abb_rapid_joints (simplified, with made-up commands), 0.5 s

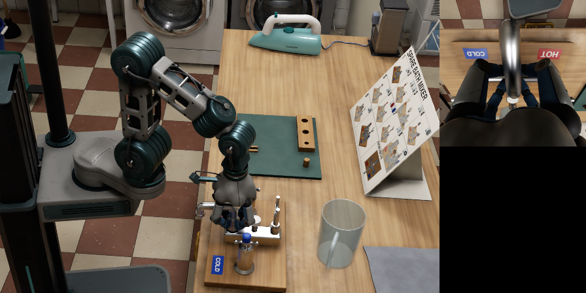R joints 42 -10 -8 135 -1 53 -65, 396 -240 89, 0 1 -100, 83 56 1, 24, tips 0 -19 154, 20 0 154, 0 24 155, -22 0 154. Torso joints 579. Base. Camera 187 -1316 1221, 12 77 -63, 99 -13 3
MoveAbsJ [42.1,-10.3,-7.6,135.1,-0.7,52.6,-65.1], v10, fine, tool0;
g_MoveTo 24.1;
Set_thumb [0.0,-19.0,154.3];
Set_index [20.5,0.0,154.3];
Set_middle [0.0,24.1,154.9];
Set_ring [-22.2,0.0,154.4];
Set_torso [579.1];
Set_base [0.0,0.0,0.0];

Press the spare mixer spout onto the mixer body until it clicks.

MoveAbsJ [41.8,-10.4,-5.0,135.6,-0.1,49.8,-65.1], v30, fine, tool0;
g_MoveTo 9.3;
Set_thumb [0.0,8.7,135.5];
Set_index [-19.6,0.0,122.3];
Set_middle [0.0,-19.0,121.8];
Set_ring [18.8,0.0,122.3];
Set_torso [578.0];
